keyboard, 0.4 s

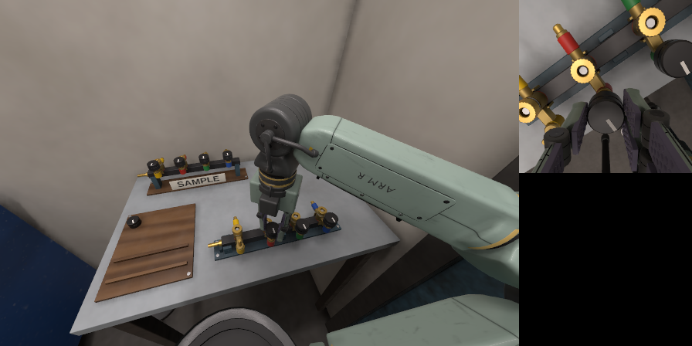R 30 348 227, 0 100 0, 93 0 -36, 31. Base. Camera 467, 0 64 77, 100 0 0

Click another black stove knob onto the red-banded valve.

> a1 f5 w1 q1 x9
